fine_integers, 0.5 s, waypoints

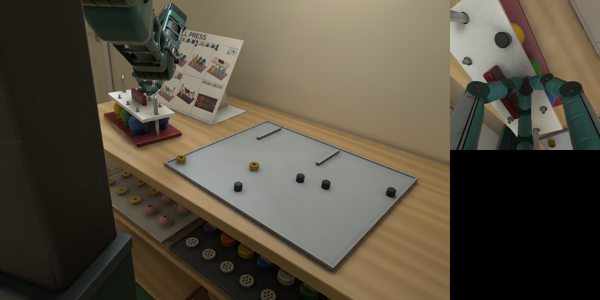R 601 261 121, 0 11 -99, -1 -99 -11, 13, tips 0 -13 151, 13 8 152, -13 8 152. Base. Camera -317 -308 468, 84 28 -47, 33 -94 3
60114,26091,12053,-30344,202,-34,1254,0,-1311,15126,1314,758,15159,-1337,772,15187,0,0,0

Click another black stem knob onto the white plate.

60116,26113,10709,-30339,201,-44,1818,0,1002,13635,-1886,-741,12659,1956,-924,12501,-11,3,-1
